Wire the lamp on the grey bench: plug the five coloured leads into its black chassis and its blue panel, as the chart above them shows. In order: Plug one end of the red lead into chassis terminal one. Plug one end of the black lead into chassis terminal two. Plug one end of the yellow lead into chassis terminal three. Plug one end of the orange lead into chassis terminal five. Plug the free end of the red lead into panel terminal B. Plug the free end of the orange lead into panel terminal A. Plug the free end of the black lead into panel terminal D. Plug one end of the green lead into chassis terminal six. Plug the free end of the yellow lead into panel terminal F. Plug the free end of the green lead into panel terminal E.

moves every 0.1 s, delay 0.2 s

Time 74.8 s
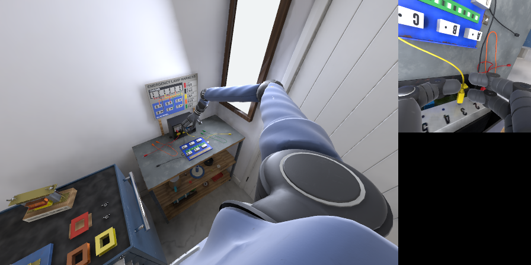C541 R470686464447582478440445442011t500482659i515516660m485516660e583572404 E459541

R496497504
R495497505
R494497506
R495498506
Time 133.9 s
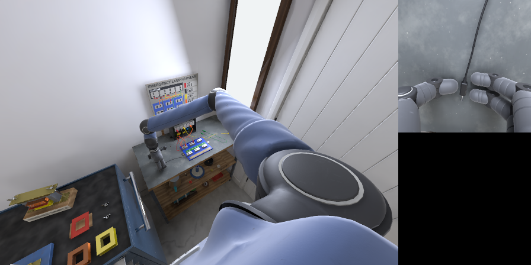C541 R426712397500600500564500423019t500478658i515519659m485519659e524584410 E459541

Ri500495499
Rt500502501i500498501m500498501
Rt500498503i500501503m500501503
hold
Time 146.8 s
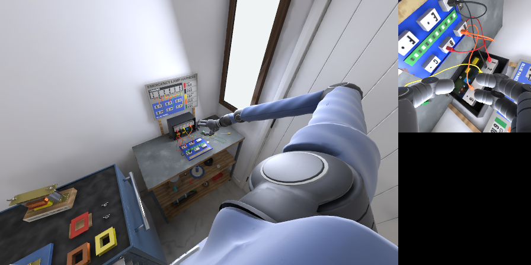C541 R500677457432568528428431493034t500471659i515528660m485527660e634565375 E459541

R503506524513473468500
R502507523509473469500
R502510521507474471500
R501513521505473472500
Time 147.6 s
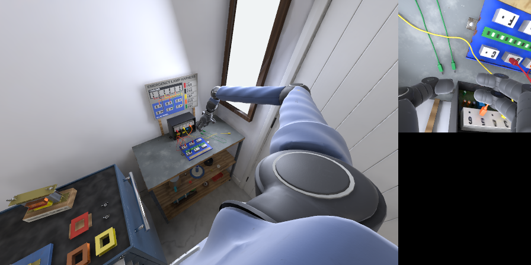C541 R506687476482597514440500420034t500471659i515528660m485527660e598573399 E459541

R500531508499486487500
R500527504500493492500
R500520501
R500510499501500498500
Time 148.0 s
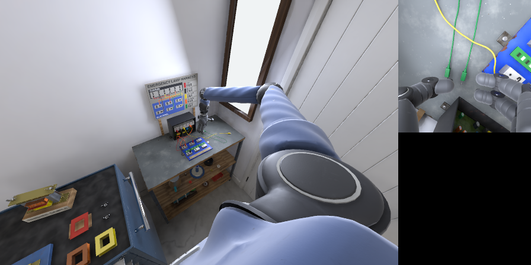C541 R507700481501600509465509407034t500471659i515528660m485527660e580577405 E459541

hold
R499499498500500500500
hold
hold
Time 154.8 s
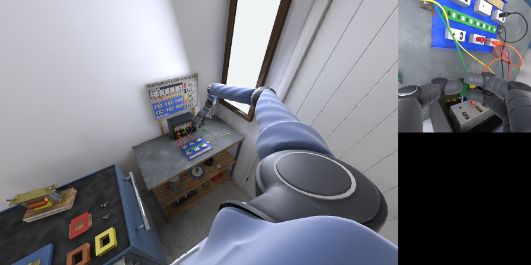C541 R491686477451583472436445447004t500485659i515509660m485514661e577580405 E459541

R496500502500500499500
R496502500
R497501499
R497501499
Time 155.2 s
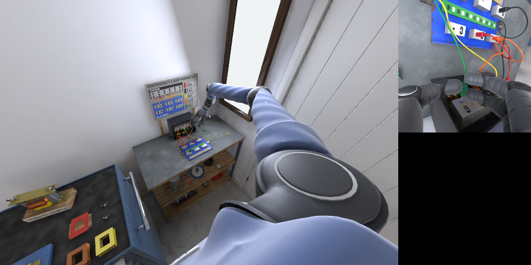C541 R489686480451583472436444448004t500485659i515509660m485514661e572580406 E459541

R497501499
R498499500
R498497501501500500500
R498497502502500501500
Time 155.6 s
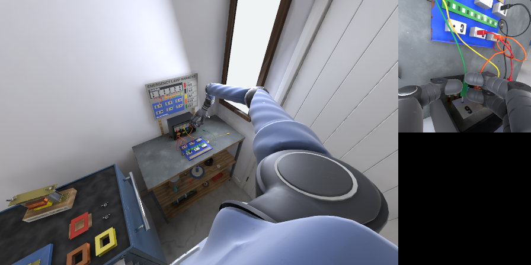C541 R488687481452583472435444448004t500485659i515509661m485514661e571581407 E459541

R498497502503499502500
R499496502504499503500
R498496503504499503500i500497498m500496498
R498497503504499502500t500504498
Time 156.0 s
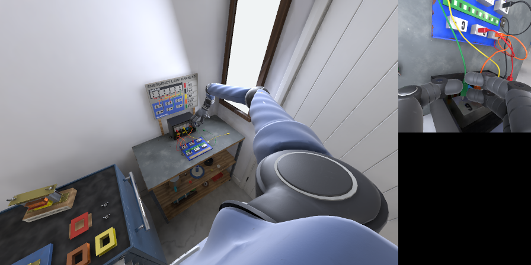C541 R487687482450583474437445445004t500485659i515509660m485514661e573581406 E459541

R497496503504499502500
hold
R498497501501500501500
hold
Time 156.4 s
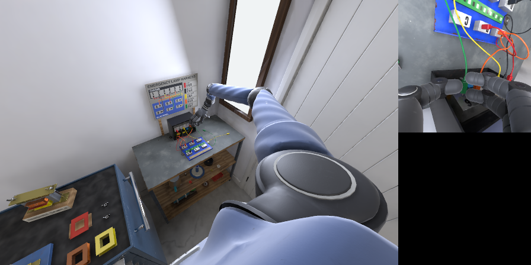C541 R487686484448582477439446442004t500485659i515511661m485513660e575581406 E459541

hold
R500498498t500503499i500497499m500498499
R501498496t500501500i500499500m500499500e496499502
Rt500499500i500501500m500501500
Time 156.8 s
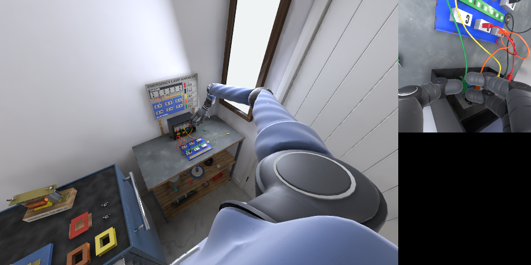C541 R487686484448582478440446441004t500485659i515511661m485513660e576581406 E459541

R501498495t500498500i500502500m500503500
R505498489t500496500i500504500m500504500
R509498484
R509498486t500499500i500504500
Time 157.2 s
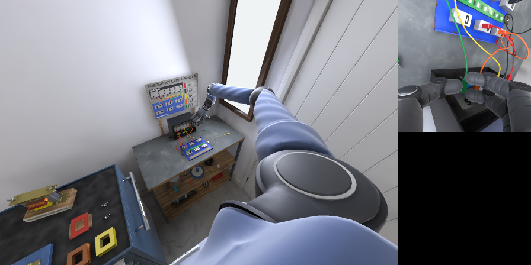C541 R488686482448582478440446441006t500484659i515512661m485514660e579580404 E459541

R506498489
R500495493t500501499i500501499
R497493496
R496494499
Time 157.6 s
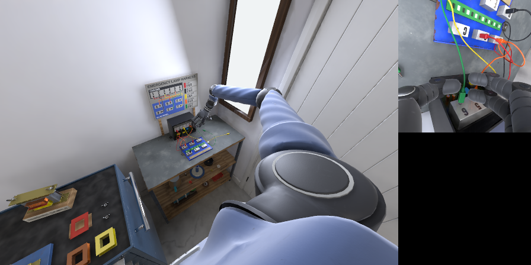C541 R491686478448582478440446441012t500482659i515516661m485516660e585580402 E459541

R497497502
R496498504
R495498504
R496498503
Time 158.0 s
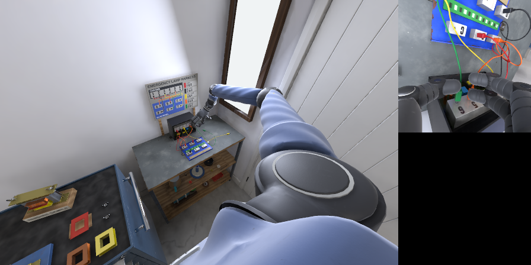C541 R489685478448582478440446441011t500482658i515516660m485517660e584580403 E459541

R497498503
R496498503
R496498502t500499501
hold
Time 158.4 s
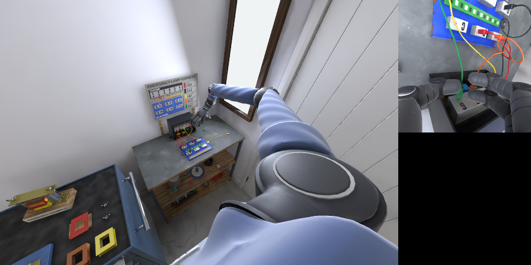C541 R488685480448582478440446442010t500483658i515516660m485517660e580580404 E459541

hold
hold
hold
R497498500t500499502
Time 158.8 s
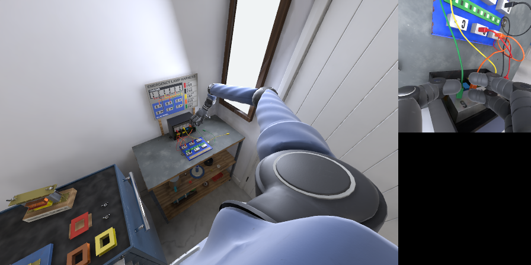C541 R488685481448582478440446442011t500483658i515516660m485517660e580580404 E459541

R497499501
hold
R496498501t500498502
R496498501t500497502
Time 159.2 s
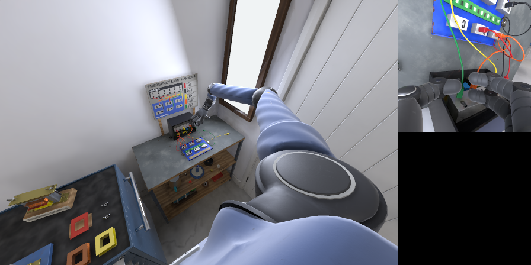C541 R488685481448582478439446442010t500484658i515516660m485517660e579580405 E459541

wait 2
R502498495t500487503i500509500m500508500
R510496490t500481502i500512500m500511500
R522486488500500500500t500485500
R531475491501503499500t500496499
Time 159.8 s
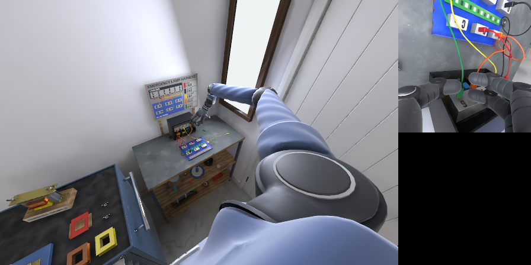C541 R489685480448582478439446442020t500477660i515519660m485520660e583580404 E459541

R533474493505510493500t500503499
R533481494508517488500t500504499
R528486496511521488500
R525491497512523489500
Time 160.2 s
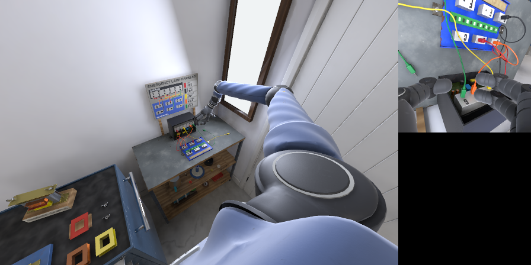C541 R501677477452587488430454446035t500469659i515527660m485527660e602574396 E459541

R523494497513524491500
R523495498514524492500
R525497497515524494500
R526498497514526496500
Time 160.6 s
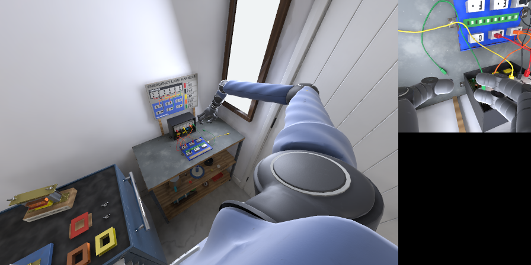C541 R513674478468593518409475468034t500471659i515528660m485527660e618569387 E459541

R530500498512529498500
R534502499509532501500
R539507500502533505500
R541510501495534508500e501497499
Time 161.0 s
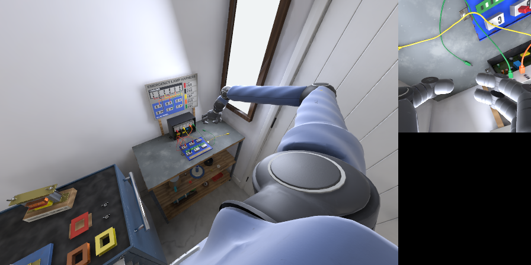C541 R525674478486588545402482503034t500471659i515528660m485527660e626567382 E459541

R539512503487532508500
R536512504482530508500
R533517503479527507500
R531520503478525506500
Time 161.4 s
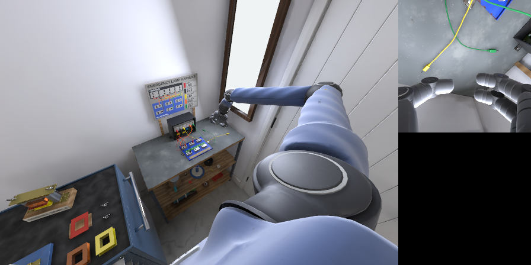C541 R542679480498592539417476551034t500471659i515528660m485528660e625566383 E459541

R530527503479524504500
R528532504482521502500
R522533504488515500500
R515531503493509499500
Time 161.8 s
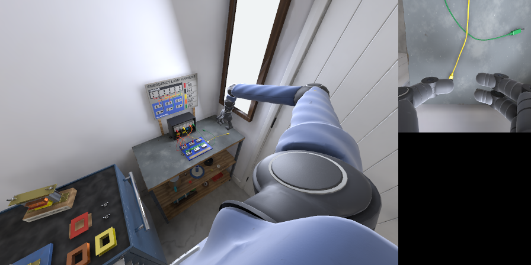C541 R556690481499599510444491583034t500471659i515528660m485527660e615572389 E459541

R509525501496504499500
R505517500
R503508499
hold
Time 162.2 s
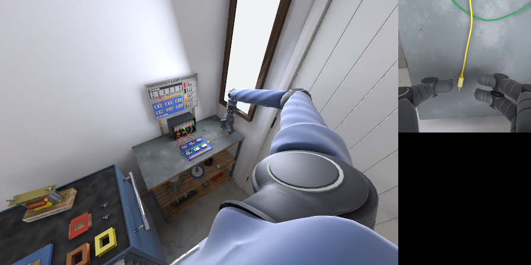C541 R562703482500600499455500589034t500471659i515528660m485528660e608578392 E459541

hold
hold
R499498499
hold
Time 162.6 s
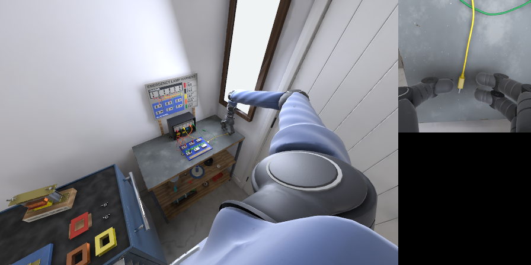C541 R563705483500600500455500589034t500471659i515528660m485528660e608579392 E459541

hold
R499497499
hold
hold
hold
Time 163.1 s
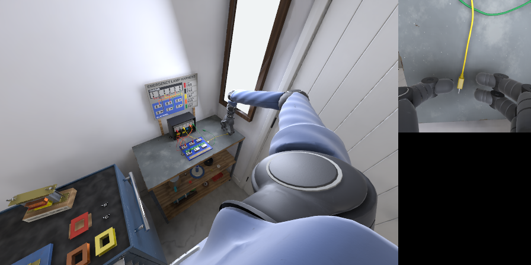C541 R562705483500600500455500589034t500471659i515528660m485528660e608579392 E459541

R503504495500503500500t500505500i500495500m500495500
R505510493500505500500
R504512494i500495500m500495500
R501510497t500503500i500495500m500495500
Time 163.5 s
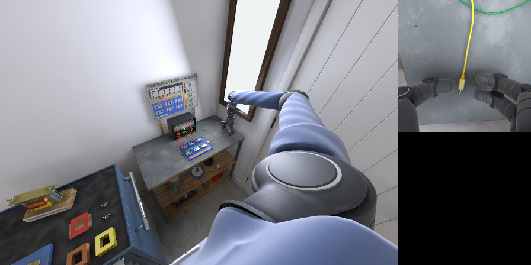C541 R563707482500600500458500591027t500474659i515524660m485524660e609579392 E459541

R500509498i500496500
R499507499t500503500
R500504499t500499500i500499500
R500504498t500502499i500497499m500497499
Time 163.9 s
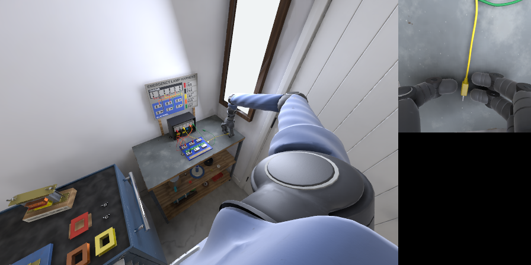C541 R564711481500600500459500591020t500477658i515520660m485520660e608581392 E459541

Rt500506497i500494498m500493498
Rt500509496i500492497m500491497
Rm500494498
Rt500503500i500498500m500499500
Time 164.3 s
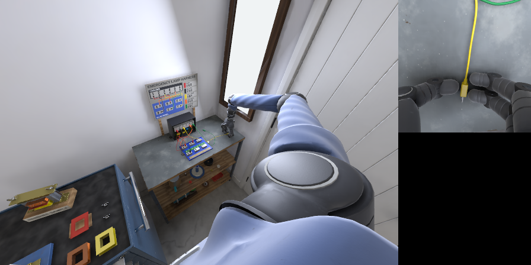C541 R564712482500600500459500591009t500483655i515515657m485514657e607582392 E459541

Rt500499502i500500502m500500502
Rt500497503i500502503m500502503
Rt500498502i500500502m500500502
R501501497t500499501m500499501
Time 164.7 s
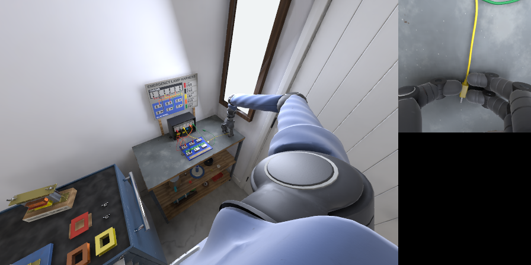C541 R564712482500600500459500591007t500484656i515513658m485513658e607582392 E459541

Rt500500501i500499501
R501500497
hold
Rm500498501
R500499497t500501501
hold
R500499498i500498500
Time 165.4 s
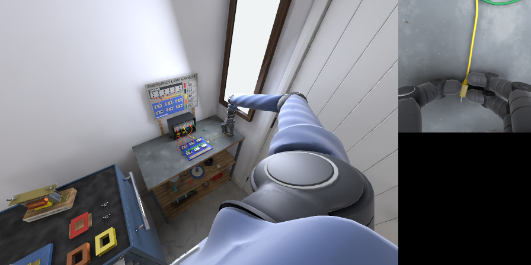C541 R564712481500600500459500591007t500483657i515513659m485513659e608581392 E459541

R501498498t500501500m500498500
hold
R500498498t500502500i500498500
R500496498
R500494498m500498500
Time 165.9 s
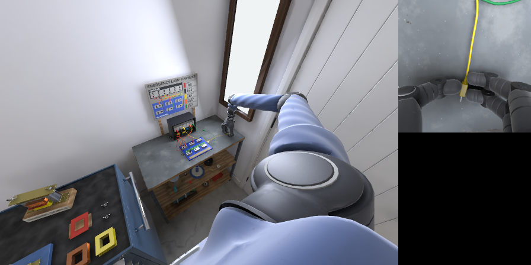C541 R564712481500600500458500591006t500484657i515512659m485512659e608581392 E459541

R500491498t500502499i500498499m500497499e496497503
R499489499
R499486499
R500487498
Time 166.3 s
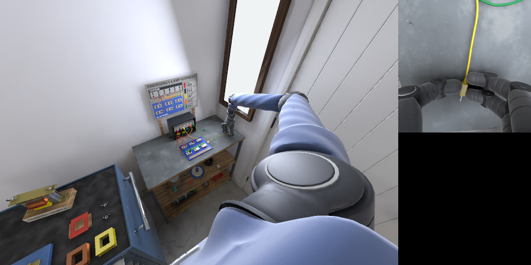C541 R564710481500600500459500591005t500484658i515512660m485512660e608579392 E459541

R500491499
hold
hold
R500498498
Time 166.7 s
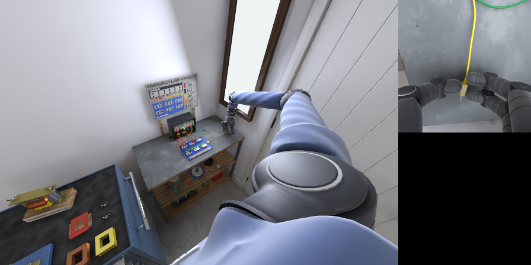C541 R564706481500600500459500591005t500484658i515512660m485512660e609578391 E459541

R500496498
R498489497
R496481495501501502500
R493471492503502505500
